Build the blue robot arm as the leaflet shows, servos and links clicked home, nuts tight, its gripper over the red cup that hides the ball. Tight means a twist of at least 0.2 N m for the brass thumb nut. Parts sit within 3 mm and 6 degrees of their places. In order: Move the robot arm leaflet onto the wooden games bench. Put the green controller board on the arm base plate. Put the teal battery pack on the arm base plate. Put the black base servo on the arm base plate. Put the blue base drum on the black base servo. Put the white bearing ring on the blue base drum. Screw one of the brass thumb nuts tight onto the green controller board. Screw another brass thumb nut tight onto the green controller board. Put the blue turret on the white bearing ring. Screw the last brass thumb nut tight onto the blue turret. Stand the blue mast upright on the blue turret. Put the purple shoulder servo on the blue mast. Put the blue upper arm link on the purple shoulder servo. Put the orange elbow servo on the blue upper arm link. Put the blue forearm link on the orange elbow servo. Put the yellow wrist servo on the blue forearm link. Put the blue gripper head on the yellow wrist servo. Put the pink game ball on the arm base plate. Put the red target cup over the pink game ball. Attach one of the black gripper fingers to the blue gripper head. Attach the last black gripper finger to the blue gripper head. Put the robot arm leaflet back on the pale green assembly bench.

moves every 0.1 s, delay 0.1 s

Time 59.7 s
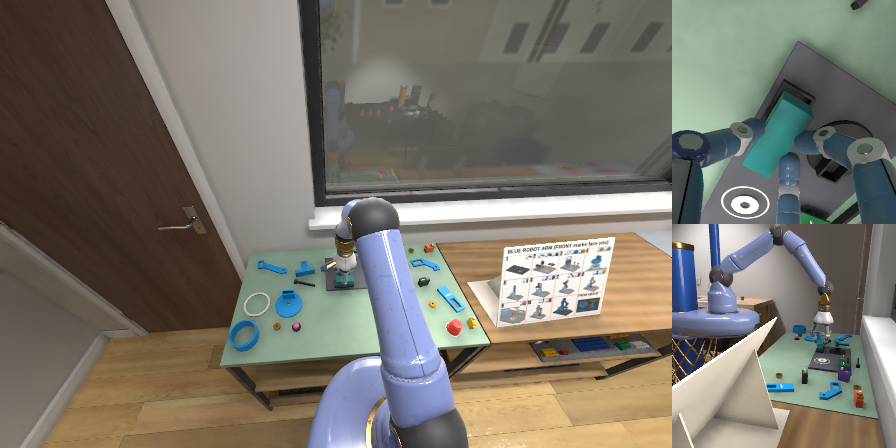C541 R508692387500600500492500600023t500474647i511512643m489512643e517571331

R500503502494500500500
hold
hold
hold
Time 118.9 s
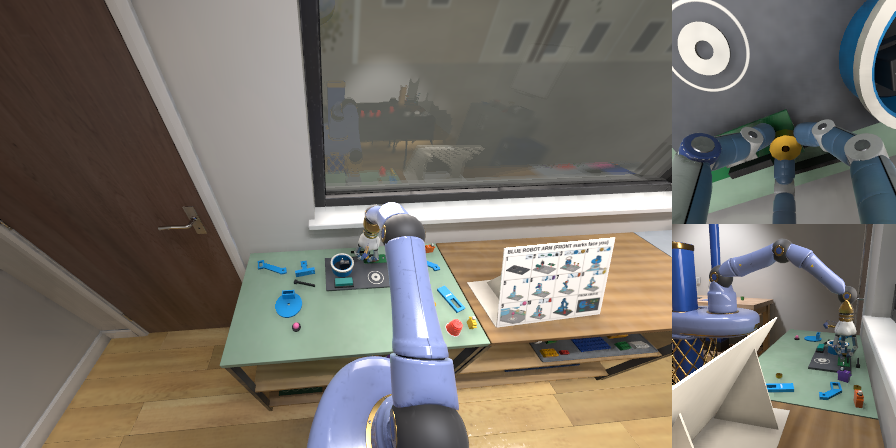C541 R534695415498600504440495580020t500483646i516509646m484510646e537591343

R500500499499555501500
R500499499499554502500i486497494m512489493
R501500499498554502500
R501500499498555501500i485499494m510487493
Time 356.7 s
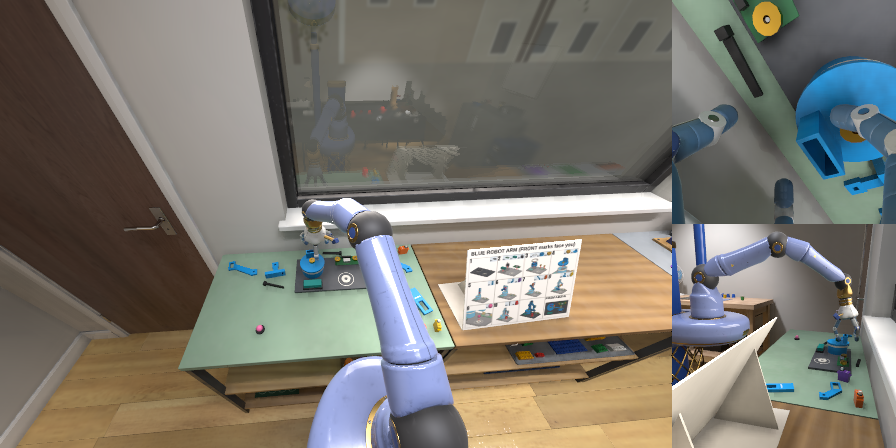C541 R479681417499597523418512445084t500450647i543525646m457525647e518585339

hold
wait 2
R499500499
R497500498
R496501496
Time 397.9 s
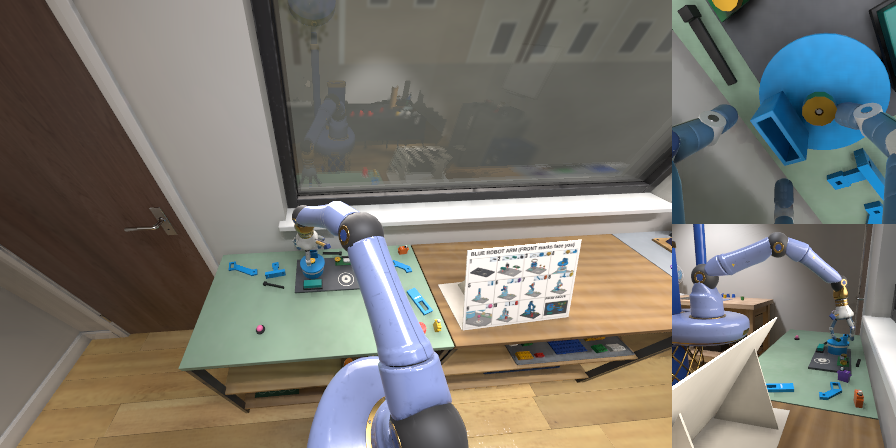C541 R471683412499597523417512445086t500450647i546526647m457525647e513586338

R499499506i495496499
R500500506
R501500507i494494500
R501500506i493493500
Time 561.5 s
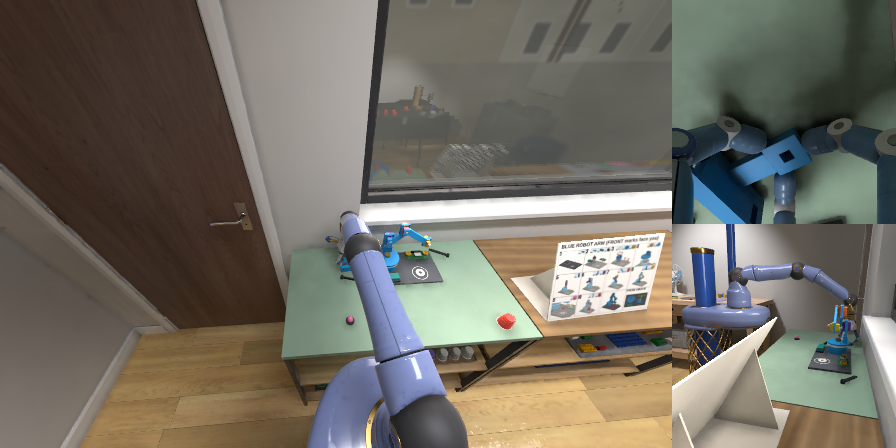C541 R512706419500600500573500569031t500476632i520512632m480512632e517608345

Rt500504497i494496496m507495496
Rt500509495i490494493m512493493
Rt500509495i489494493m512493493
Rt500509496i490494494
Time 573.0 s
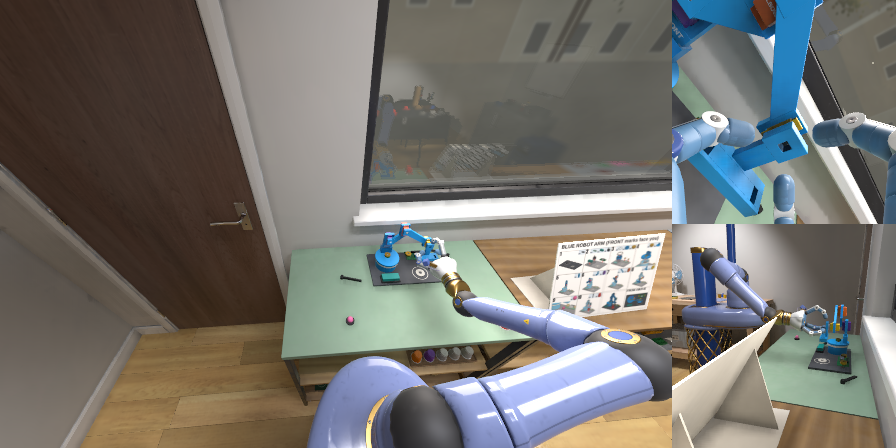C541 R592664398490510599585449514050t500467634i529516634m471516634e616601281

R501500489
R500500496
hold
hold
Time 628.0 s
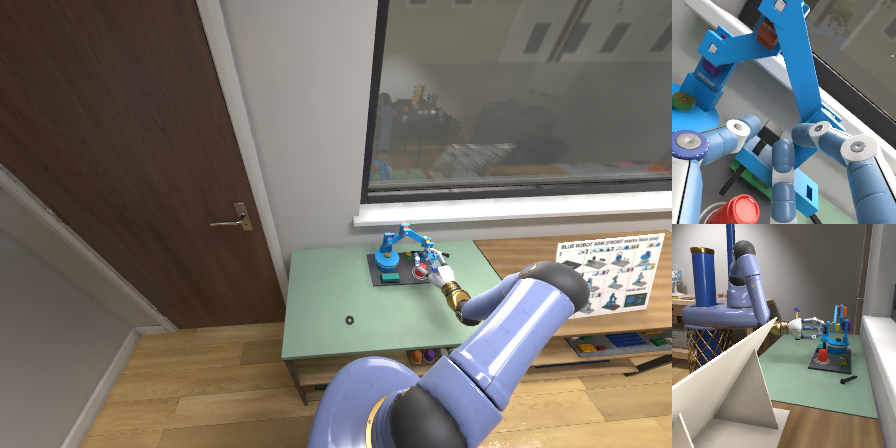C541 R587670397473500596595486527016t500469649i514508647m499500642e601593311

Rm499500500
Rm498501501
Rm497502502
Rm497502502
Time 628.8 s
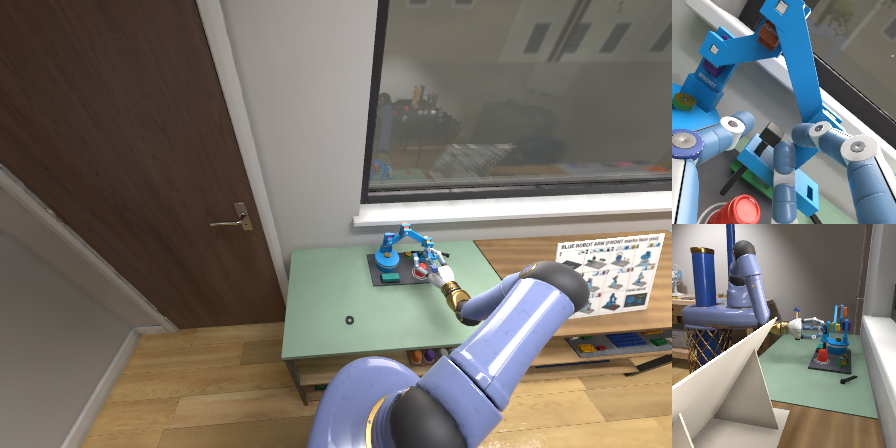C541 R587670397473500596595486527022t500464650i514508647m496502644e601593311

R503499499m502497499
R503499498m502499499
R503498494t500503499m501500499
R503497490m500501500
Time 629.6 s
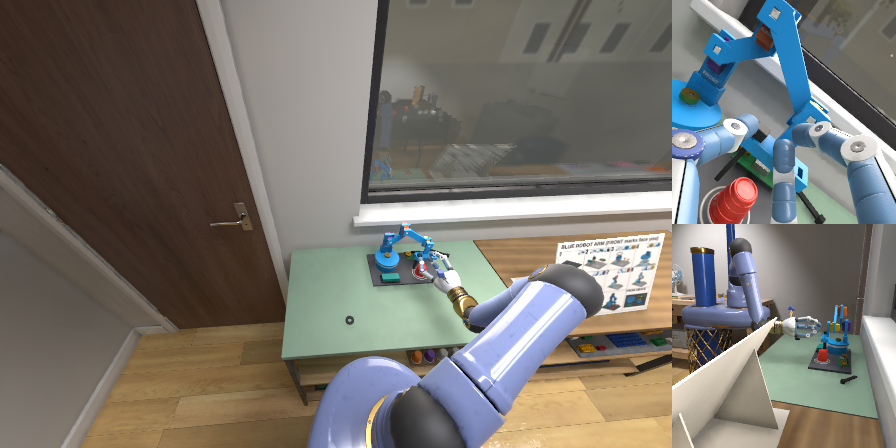C541 R590668390473500596595486526017t500468648i514508647m498501643e602591307

hold
hold
R495499493498501494500t500507500i507504500m485509504
R490499487496503486500t500506500i508505500m480512504
R482497488492504476500m483510503
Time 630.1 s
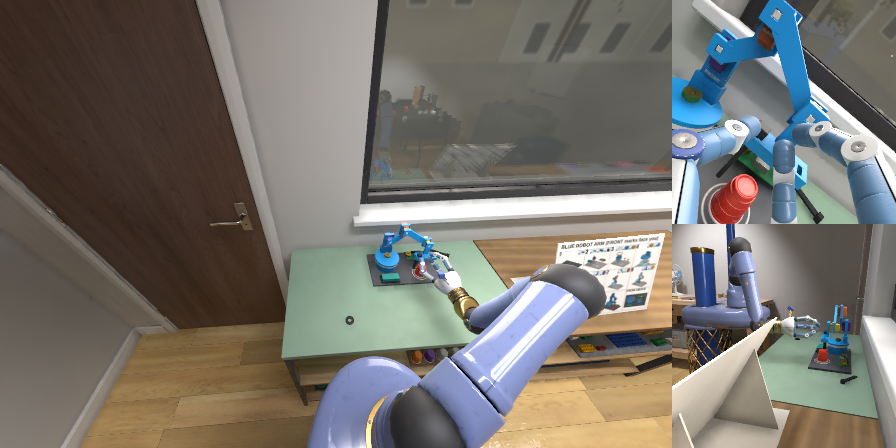C541 R589668389474502596595483526019t500471647i515509647m495503644e601589307

R476497492488505467500
R473497494486503461500
R474497494485500459500
R475497495483497458500
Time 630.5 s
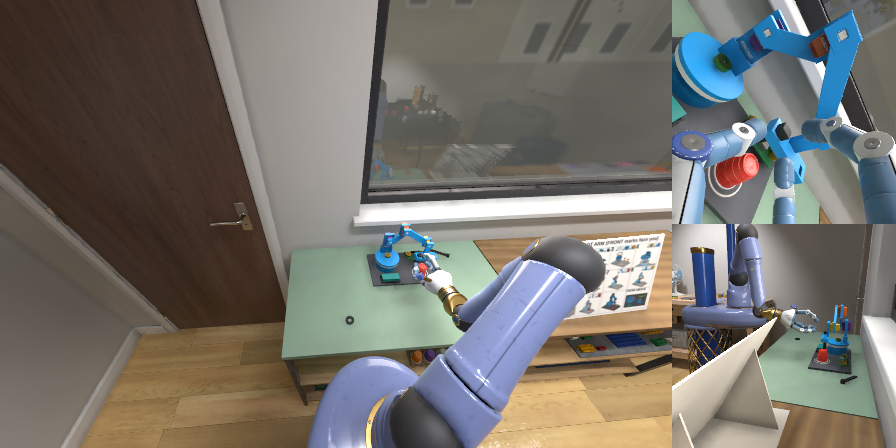C541 R581668385487526596580446526034t500475647i522513647m479512647e589572310

R476497496482494458500
R476497497481491460500
R477498497480489461500
R478498497479486462500
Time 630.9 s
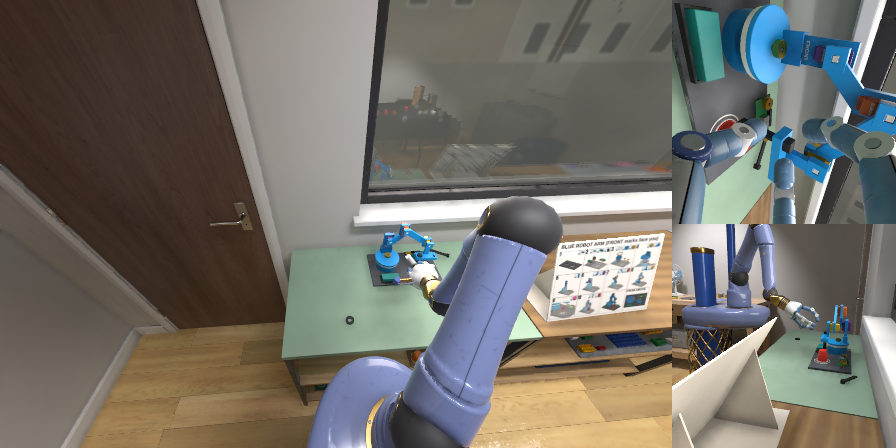C541 R571668382503552585532418548034t500475647i522513647m478513647e563556312

R479497498479483463500
R479497498478480465500
R479498499477479468500
R479498499477476470500
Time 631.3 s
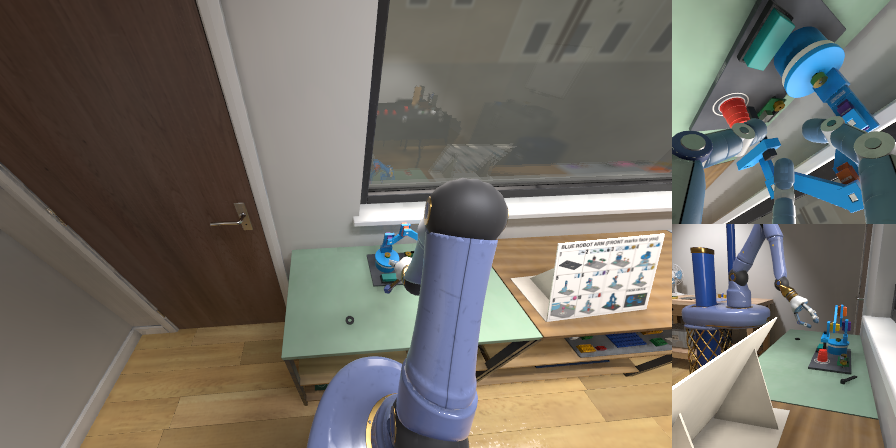C541 R562667380518570570473435571034t500475647i522513647m478513647e540548309

R479498499476474471500
R479497498476472474500
R479497499476470477500
R480498499476468479500
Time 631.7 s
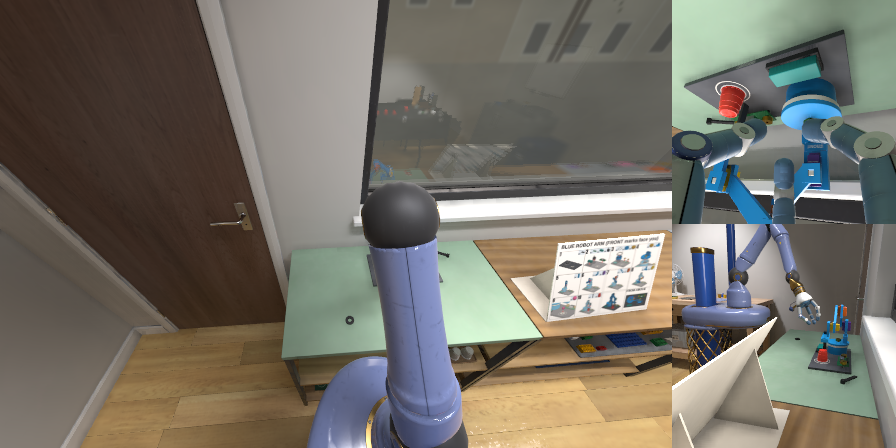C541 R554667379526581552427482566034t500475647i522513647m478513647e518548306

R479498499475466481500
R479498498476465484500
R480498498477464488500
R479498498477463491500
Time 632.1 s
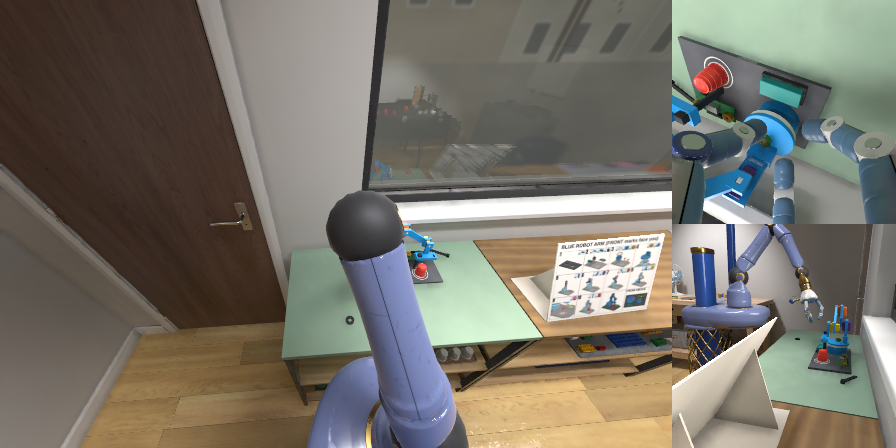C541 R544666377529589535405523520034t500475647i522513647m478513647e510549304

R478498497478461494500
R476498497480460498500
R476498496482460500500
R475498496484461502500
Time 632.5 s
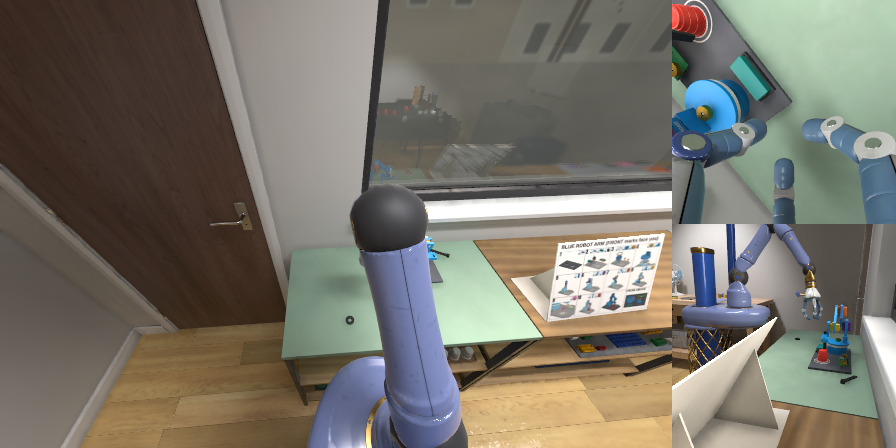C541 R535666375523595519415529456034t500475647i522513647m478513647e518548306

R475498497487464504500
R476498497490467506500
R478499496492471506500
R481499496495476506500e507501502
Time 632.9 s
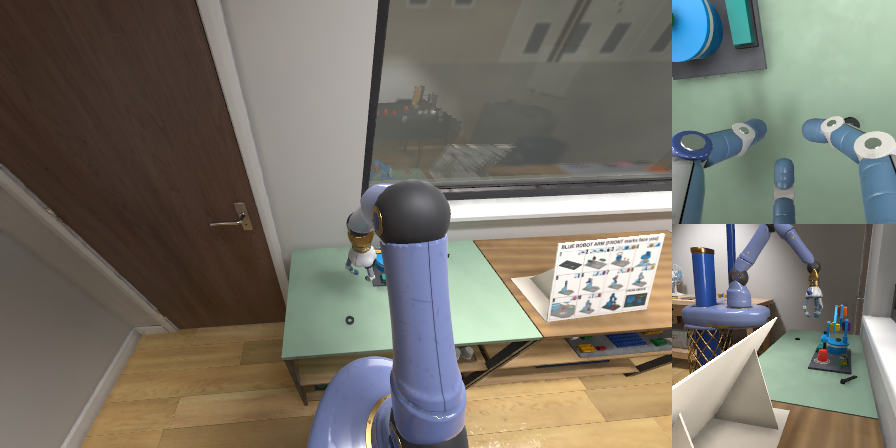C541 R524665373512599509452514413034t500475647i522513647m478513647e525548308

R484499497497481505500
R490499498498490503500
hold
hold
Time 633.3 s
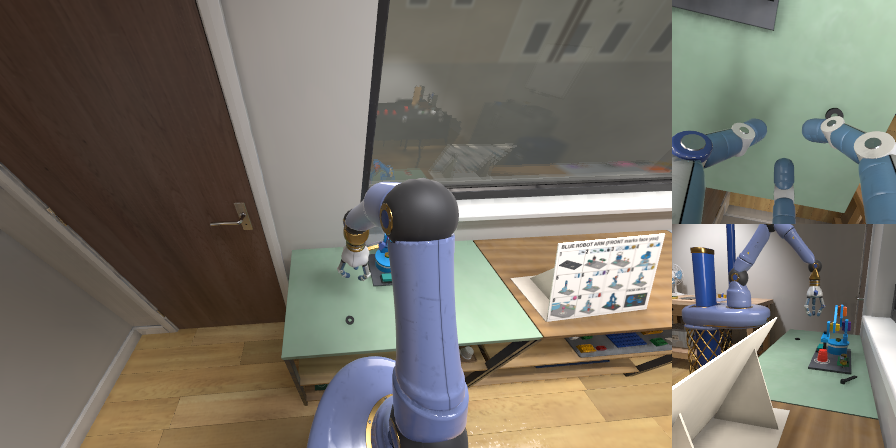C541 R517665372504600505477506403034t500475647i522513647m478513647e527548309

hold
B500499500
B500495500
B500488500
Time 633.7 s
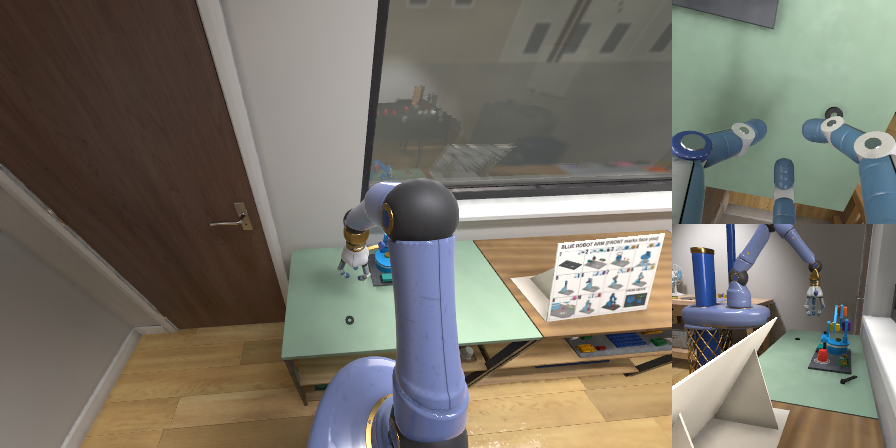C541 R517665372504600505477506403034t500475647i522513647m478513647e527548309

B500482500
B500477500
B500471500
B501466500
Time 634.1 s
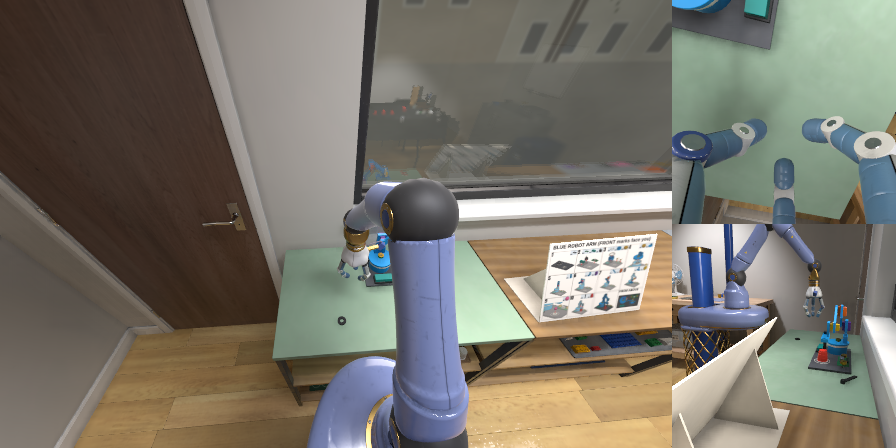C541 R517665372504600505477506403034t500475647i522513647m478513647e526548309

B501461500
B500456500
B500451501
B501448501
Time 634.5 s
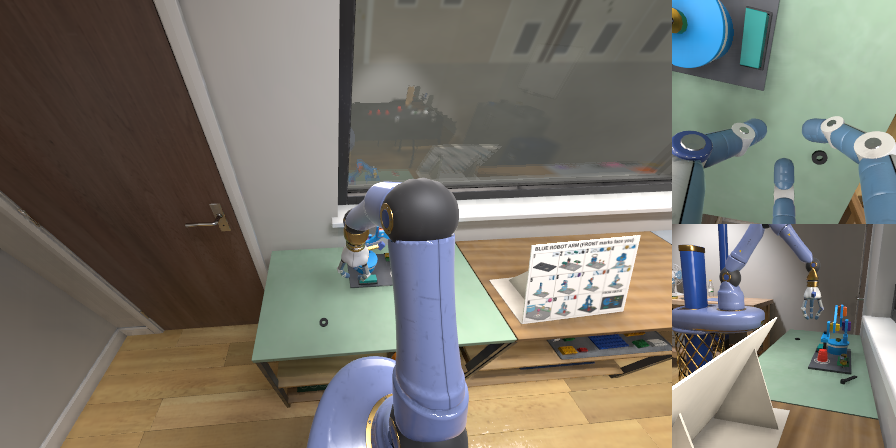C541 R517665372504600505477506403034t500475647i522513647m478513647e525548309

B501445500
B500443500
B500441500
B501439500
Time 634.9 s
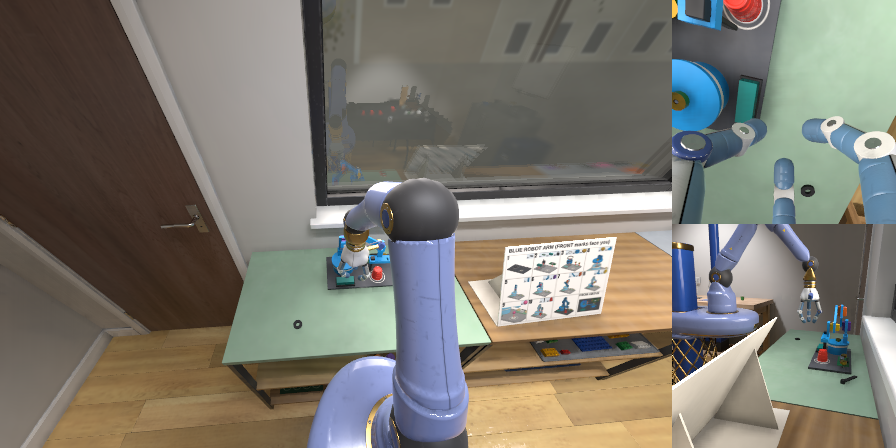C541 R517665372503600505477506403034t500475647i522513647m478513647e524548309

B501437500
B500438500
B500439501
B501440501
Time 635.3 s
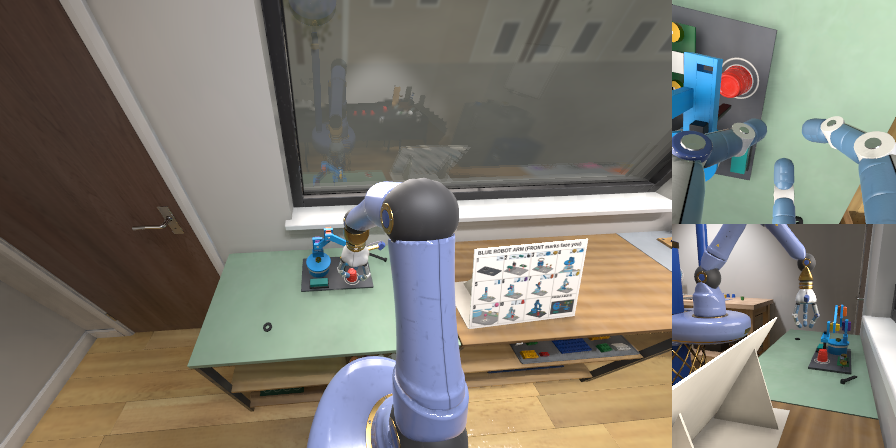C541 R517665372503600505477506403034t500475647i522513647m478513647e524548309

B501441500
B501443500
B500446500
B500450500
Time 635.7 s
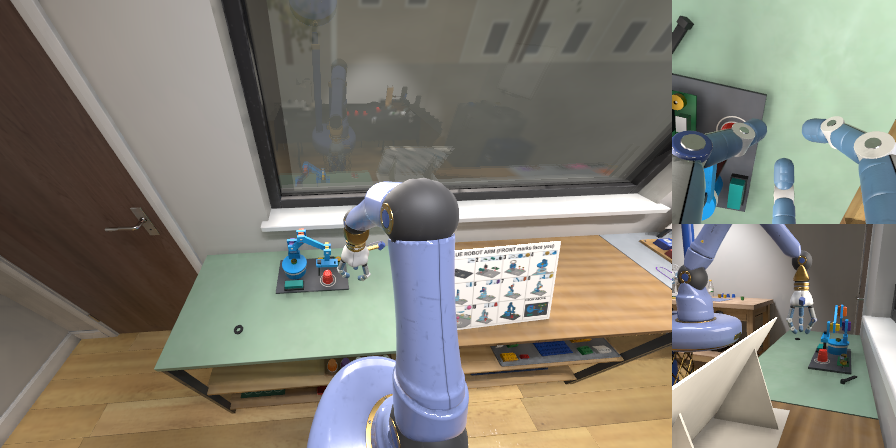C541 R516665372503600505477506403034t500475647i522513647m478513647e524548309

B501453500
B501457500
B500462500
B500468500
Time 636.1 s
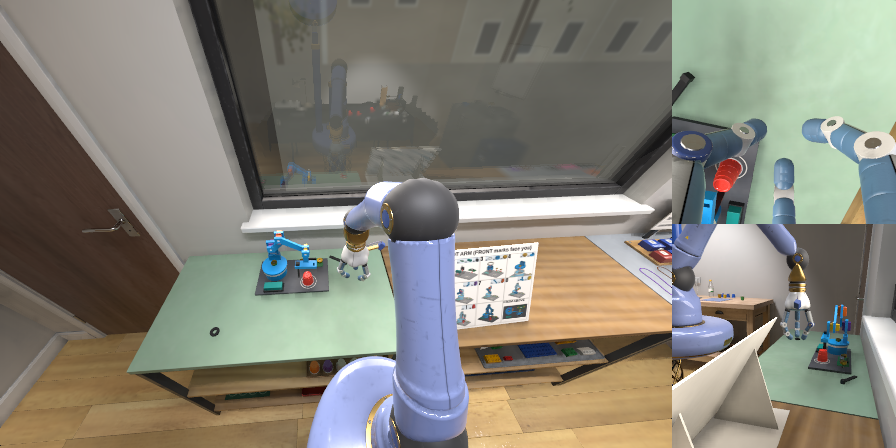C541 R516665372503600505477506403034t500475647i522513647m478513647e525548309

B500473500
B500478500
B500484500
B500491500
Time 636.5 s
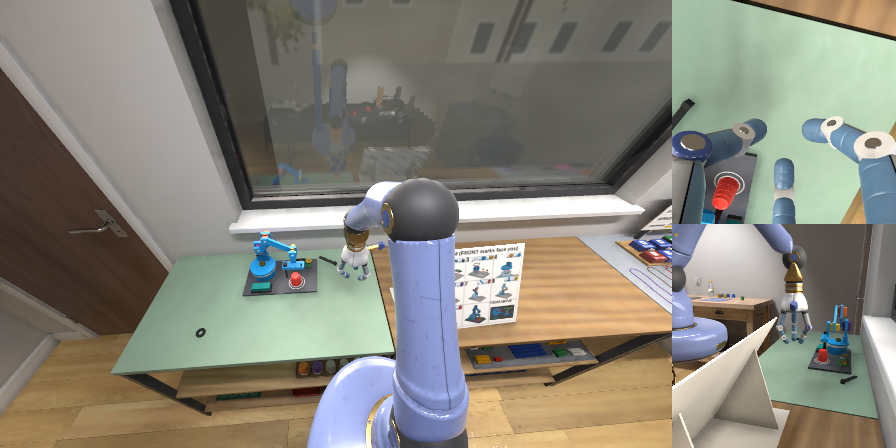C541 R516665372503600505477506403034t500475647i522513647m478513647e526548309

hold
hold
hold
hold
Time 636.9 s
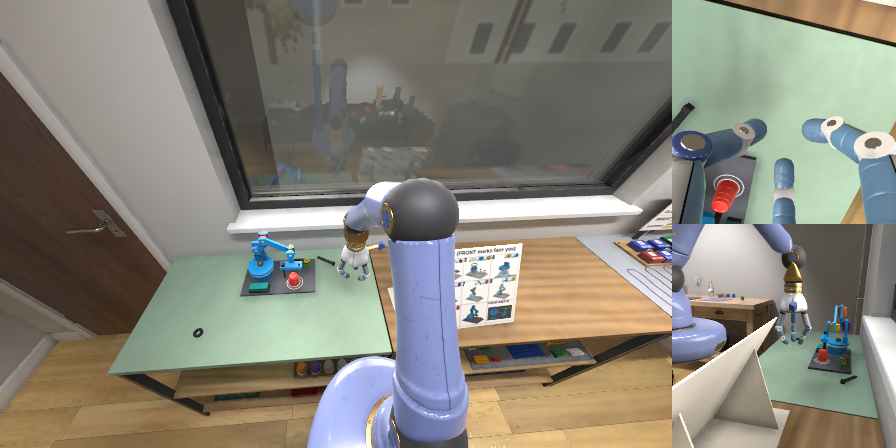C541 R517665372503600505477506403034t500475647i522513647m478513647e527548309

R495505511
R488511523
R483518534
R480521540
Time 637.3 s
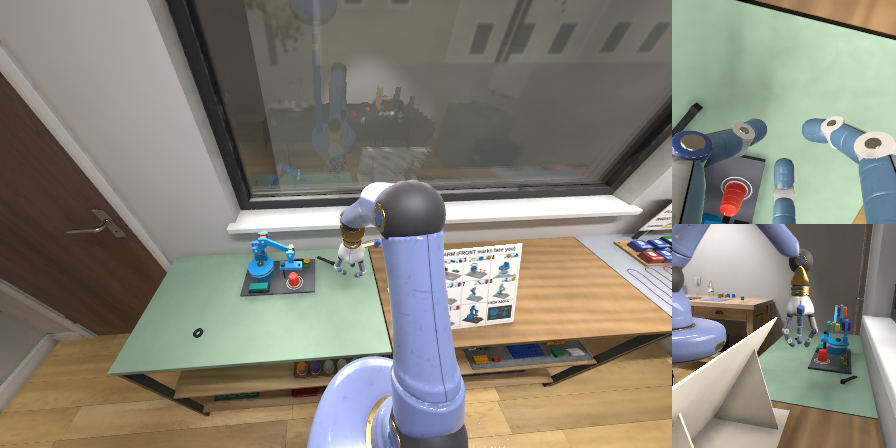C541 R513668378504600505477505403034t500475647i522513647m478513647e526551314

R478523545
R478523546501500501500
R479523542
R482521536
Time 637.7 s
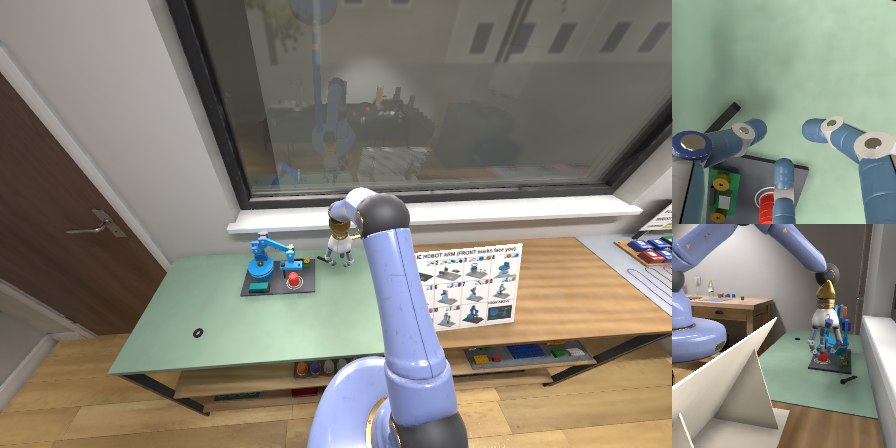C541 R504678397503600504477505403034t500475647i522513647m478513647e521567329

R486520529
R490519522
R495518512
R498516505
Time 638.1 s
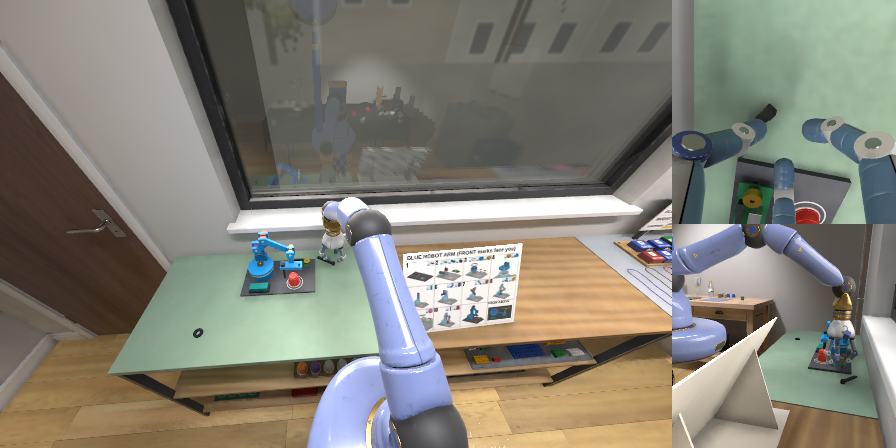C541 R498687409503600504477505403034t500475647i522513647m478513647e517583338

R500509501
hold
hold
hold
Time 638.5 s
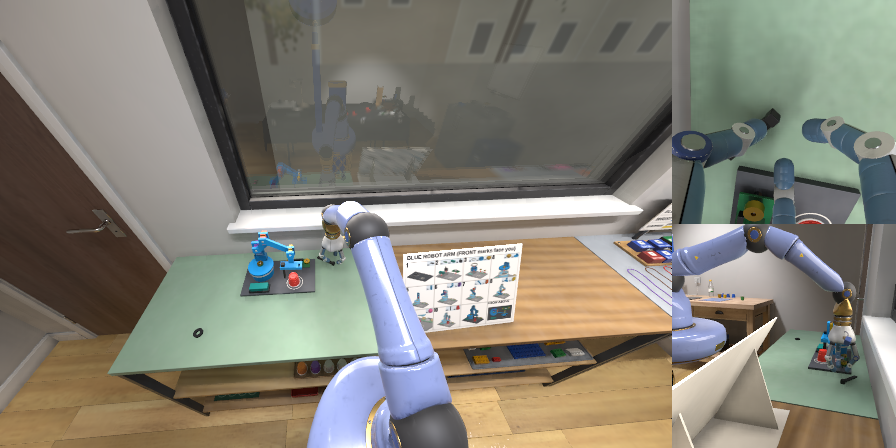C541 R498690409503600505477506403034t500475647i522513647m478513647e517586339

R500509502
R500519503
R500522503
R500519501e496512503
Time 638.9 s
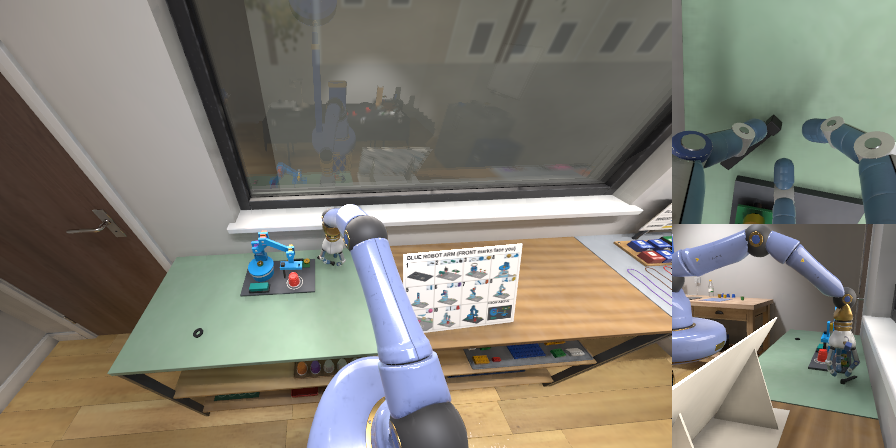C541 R498695410503600505477506403034t500475647i522513647m478513647e516590340

R501515500e496509502
R501511500
R500506500
hold
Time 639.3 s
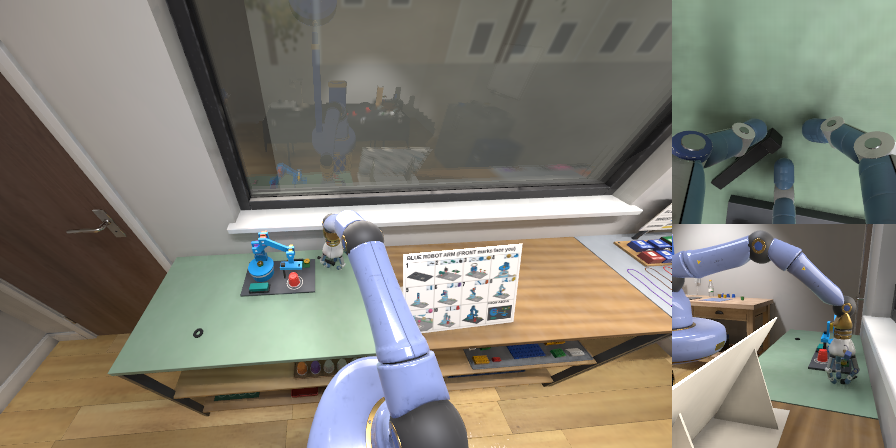C541 R498702410503600505477506403034t500475647i522513647m478513647e515594342

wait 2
Ri498498501m502498501
hold
Ri498498501m503499501
Ri497498500m503499500
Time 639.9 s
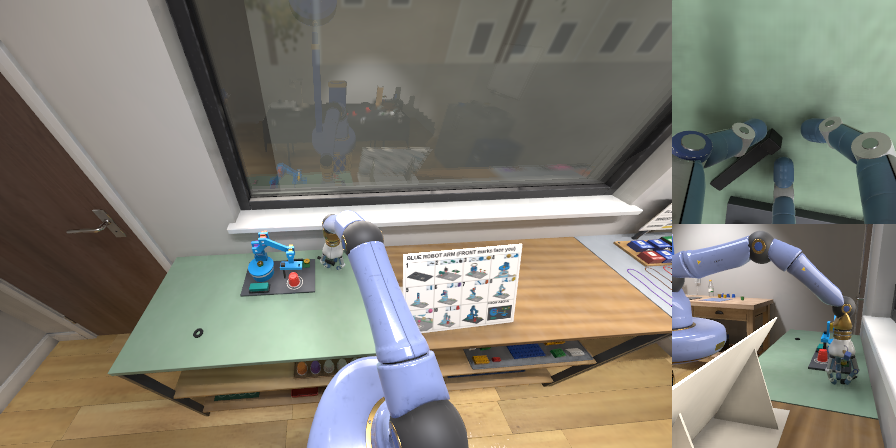C541 R498702410503600505477506403032t500475647i521512647m479512648e515595342

Ri496498500
Ri496498499m502498500
Ri496498499m502498500
Ri496498499m503498500
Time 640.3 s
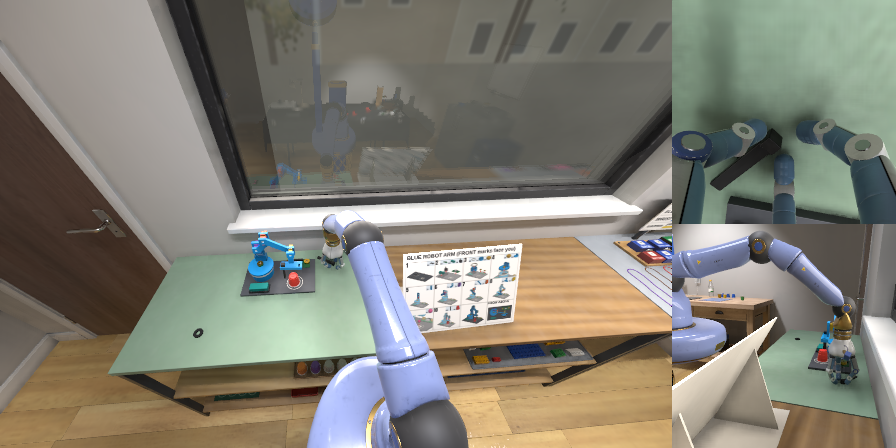C541 R498702410503600505477506403027t500475647i517510648m482510648e515595342

hold
Rm503499501
Rm503499500
Rm504498499
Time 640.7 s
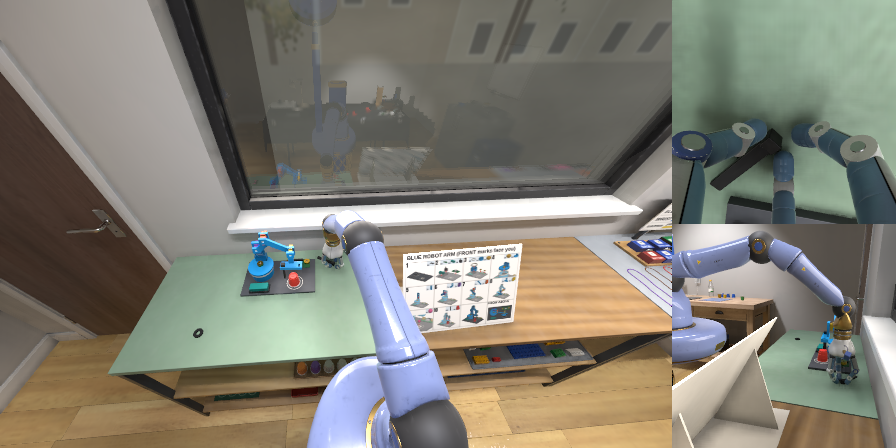C541 R498702410503600505477506403022t500475647i513508647m485509648e515595342

Rt500503501m503498499
Rm506497497
Rt500503501m506497497
Rt500503501m506497497
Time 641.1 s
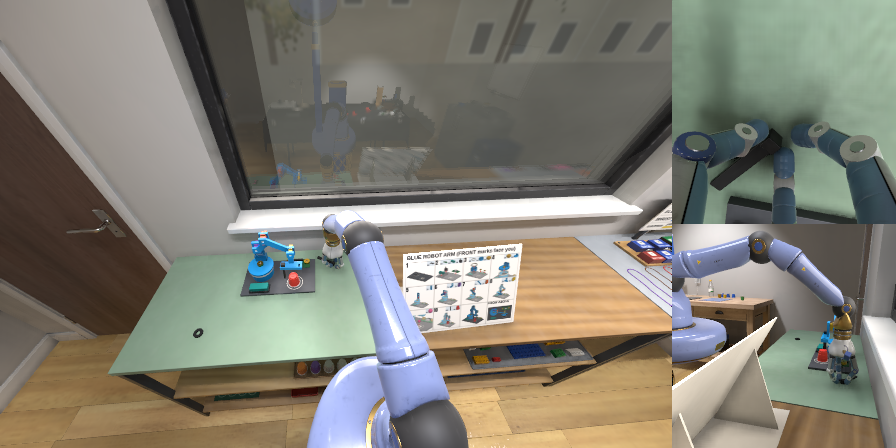C541 R498702410503600505477506403018t500477648i513508647m489506647e515595342

Rt500503500m505497497
Rt500504500m505496497
Rt500504500m504495497
Rm503494497
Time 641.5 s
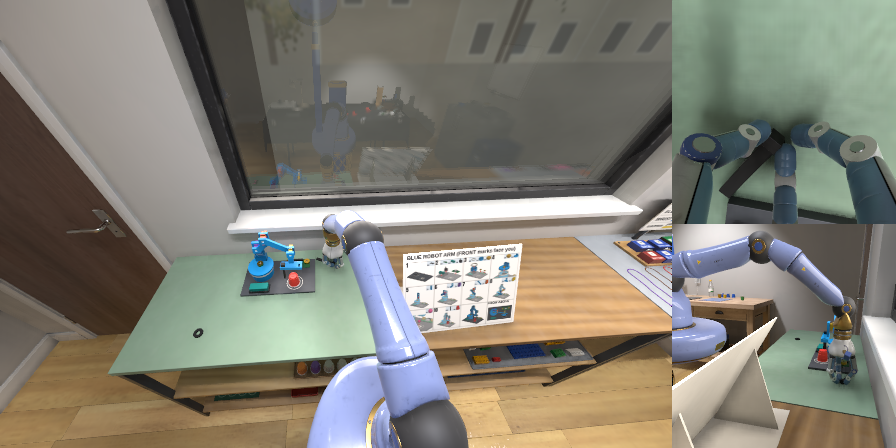C541 R498702410503600505477506403013t500479649i513508647m494505645e515595342

Rm503493497
Rt500504499
hold
hold
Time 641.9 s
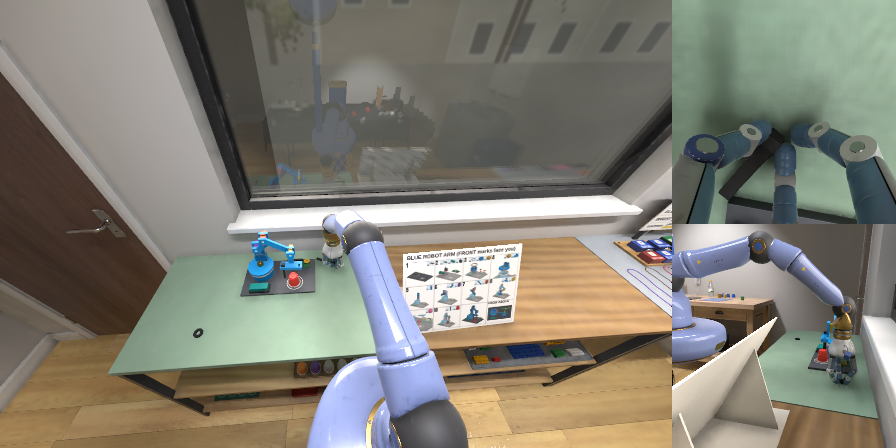C541 R498702410503600505477506403013t500479650i513508647m494504645e515595342

R501487496
R501474492500501501500
R499467489498509506500
R496467489495517512500
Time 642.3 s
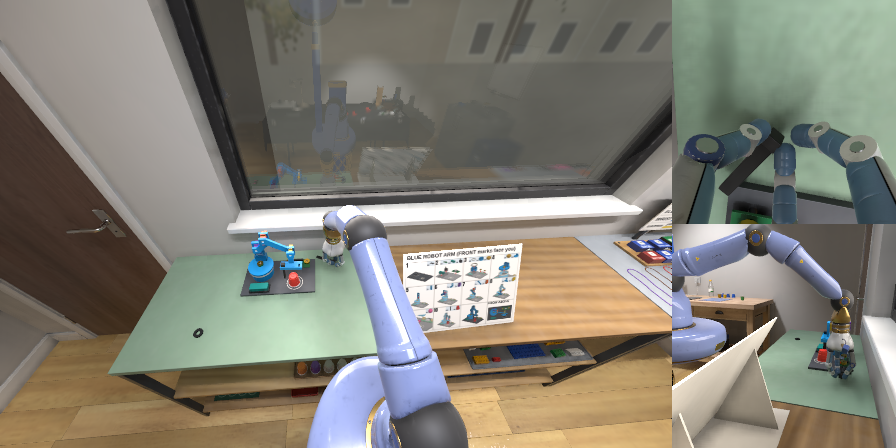C541 R498695408501600505475505403013t500479650i513508647m494504644e516589340

R495471491492524516500
R493475493490527518500
R492479493487528518500
R492480494485528518500
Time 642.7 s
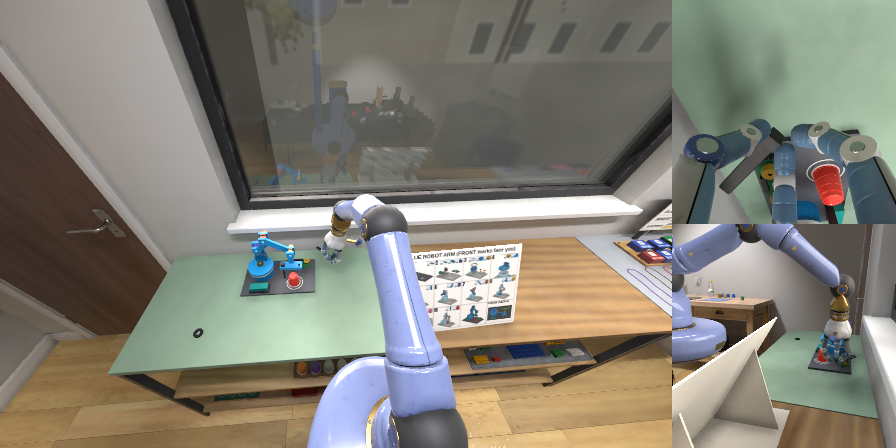C541 R495683404479598497443485419013t500479650i513508647m495504644e525580338

R493482495483527517500
R493483495481526517500
R492484495480525516500
R492485495478524516500
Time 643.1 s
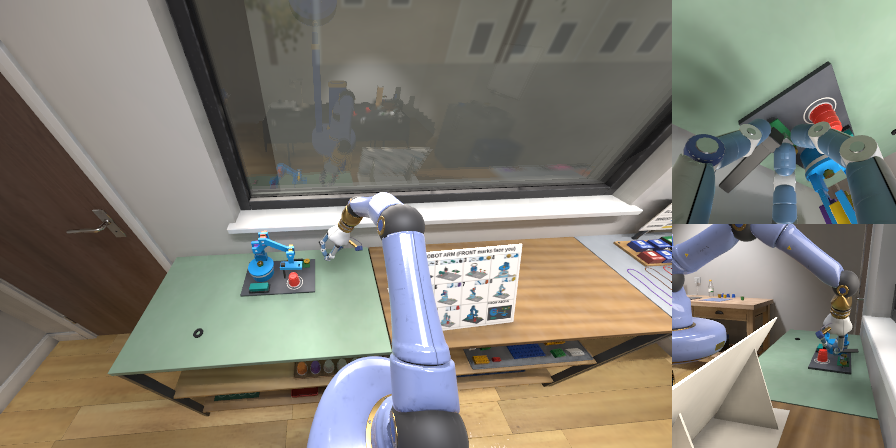C541 R491675401453587488425453455013t500478650i513508647m495504644e534581339

R492485495476523515500e513512505
R493486495475521514500
R492486495473520514500
R492486495472518513500
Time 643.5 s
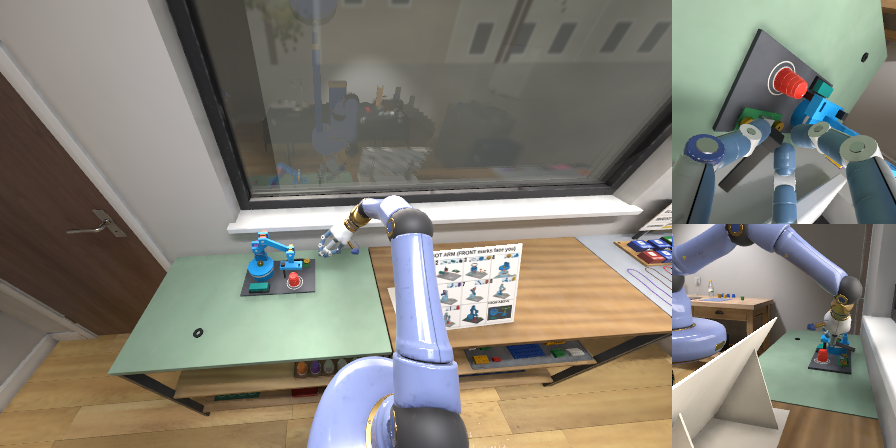C541 R486668398431569480429429502013t500478650i513508647m495504644e540584341

R492486495471516513500
R491486494469515513500
R491486495468513512500
R490485494468510511500
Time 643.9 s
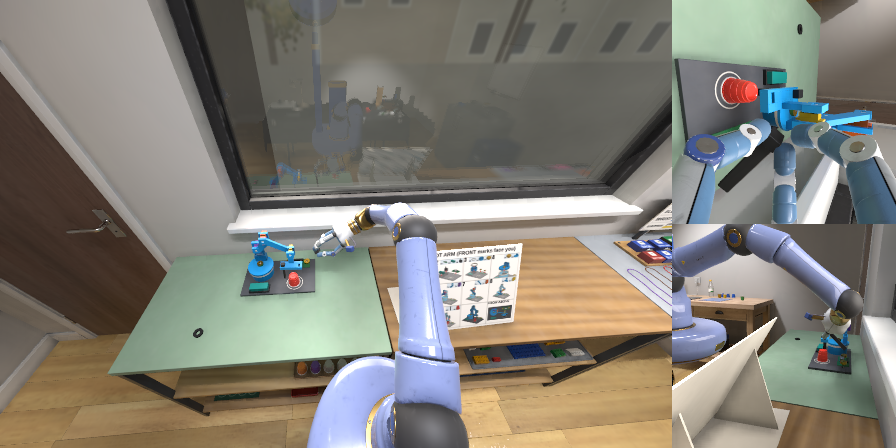C541 R482661396415545473448430549013t500478650i513508647m495504644e545591343

R489485494467508511500
R488485494467507511500
R487485494469504510500
R487486493472502509500
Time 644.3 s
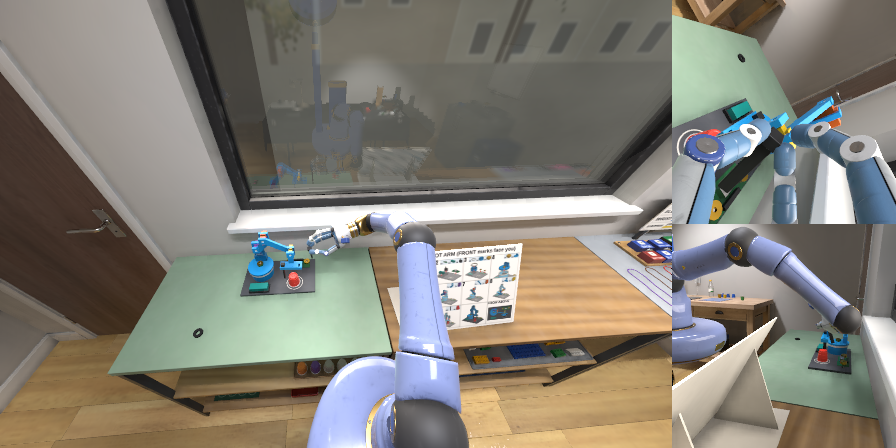C541 R477653393406517469465457583013t500478650i513508647m495504644e547598345

R485489493476501507500
R484493494481500506500
R484499496489500504500
R486504498
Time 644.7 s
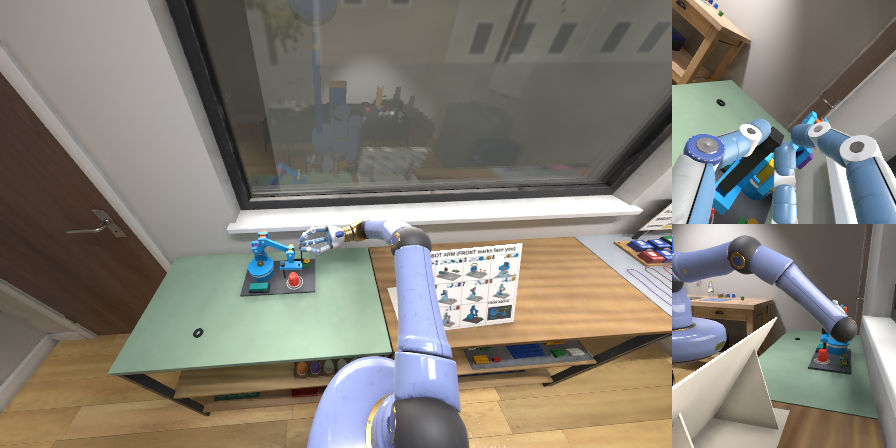C541 R470649390405498468469483593013t500478650i513508647m495504644e546603346

R492503499
hold
hold
hold
R502502500502504498500
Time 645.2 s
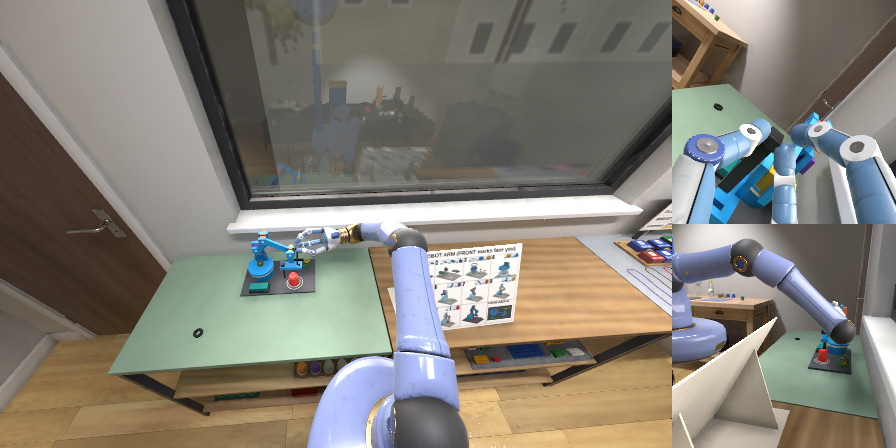C541 R467650390405497468469484594013t500478650i513508647m495504644e544605346

R503504499504507496500e505480495
R504503498505506496500e504481495
R503503498504505497500e503485496
hold
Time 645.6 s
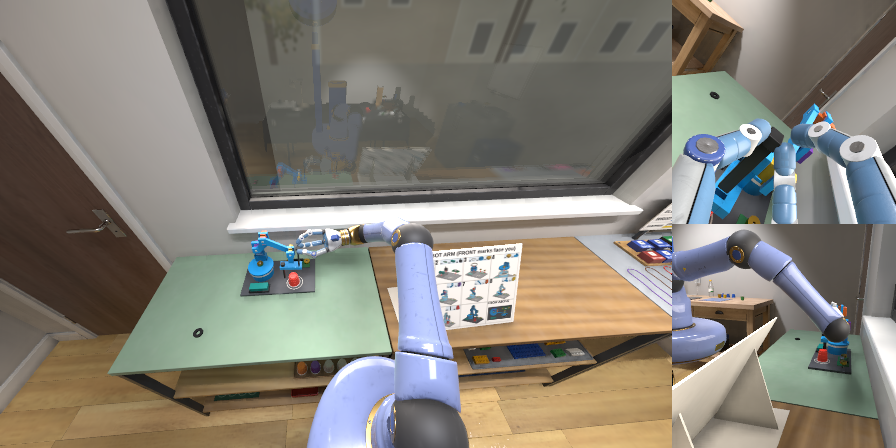C541 R468651390403502475475480595013t500478650i513508647m495504644e546599345

hold
hold
hold
R499501500500499499500
R497503500501498498500
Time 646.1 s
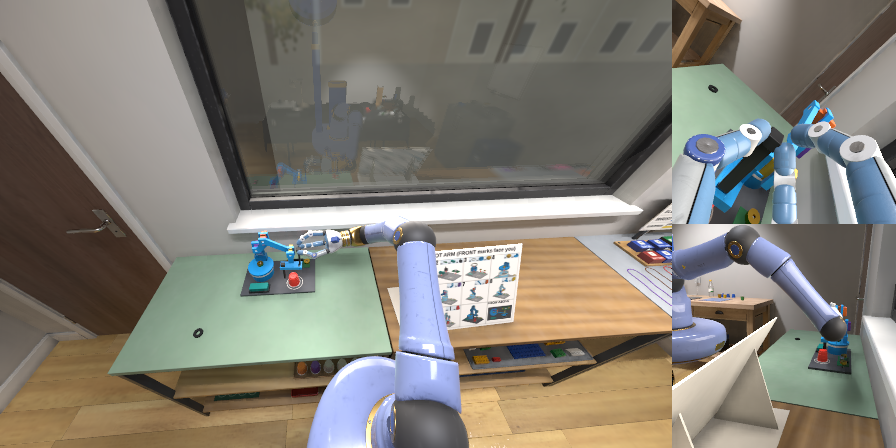C541 R468652390403503478477479595013t500478650i513508647m495504644e546597344

R497503500
R498502500
R499501500
R499501500
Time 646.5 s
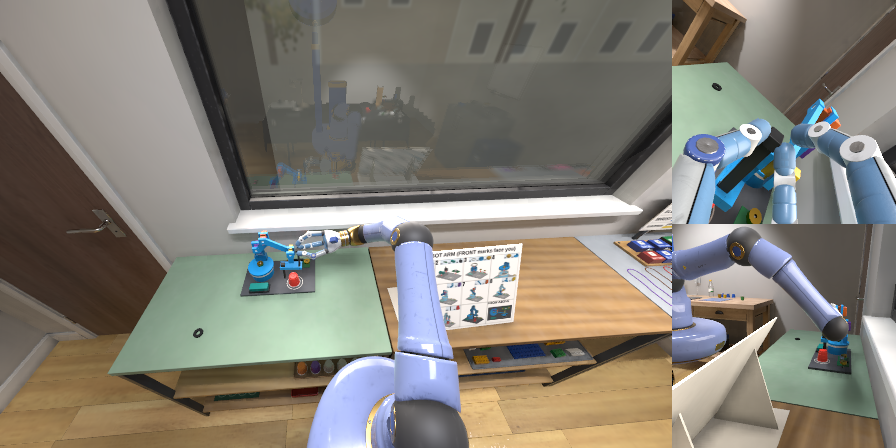C541 R467653390403505476475479594013t500478650i513508647m495504644e545598345

R499502500
R499502500
R499502500
R500503500
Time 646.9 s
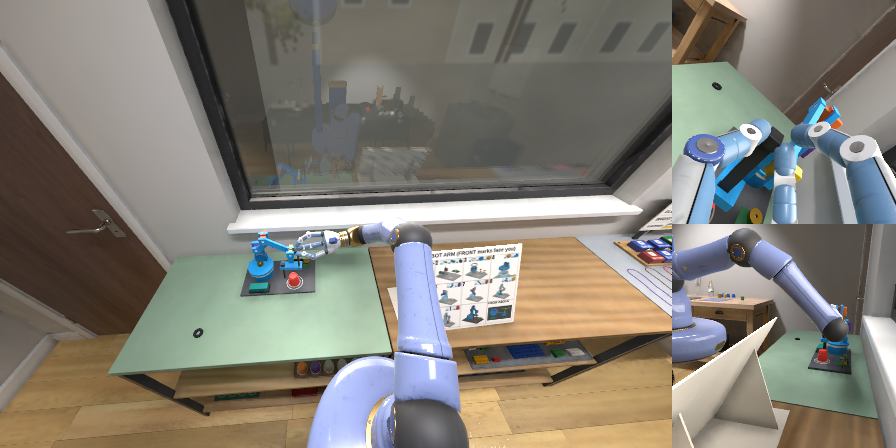C541 R467654390403505476475479594013t500478650i513508647m495504644e545599345

R500504500
R500505500
R500505500
R501504500
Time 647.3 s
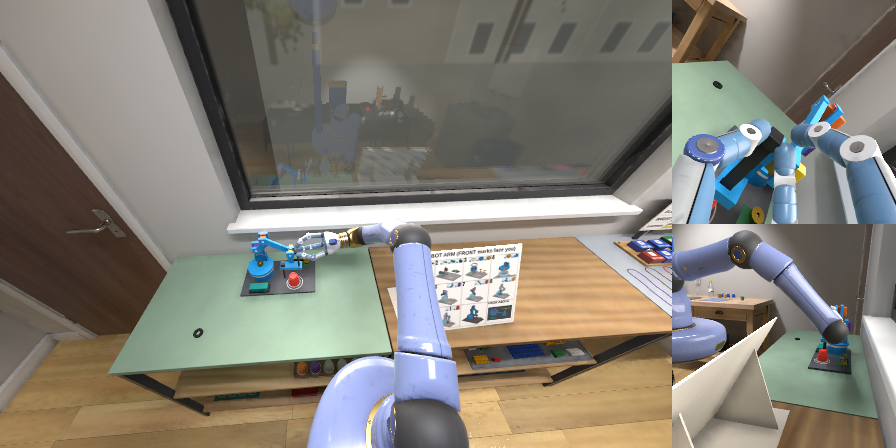C541 R467656390403505476475479594013t500478650i513508647m495504644e545600345

hold
hold
hold
R499507500500500497500
